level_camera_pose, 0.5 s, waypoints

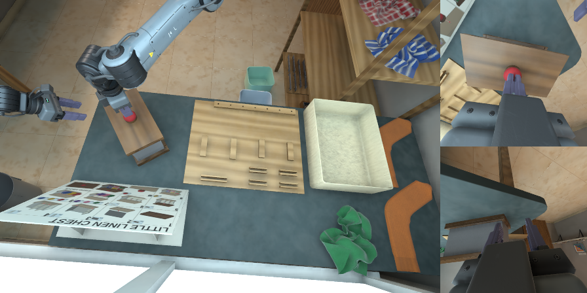R -483 705 419, 53 78 32, -52 1 85, 50. L -269 613 369, -1 100 0, -52 0 85, 3. Base. Camera 796, 6 92 38, 100 -7 0
R379676355553578532448501585050 L433653342499600500448500585003 B500500500

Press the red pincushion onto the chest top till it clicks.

L434658343500600502448499585007
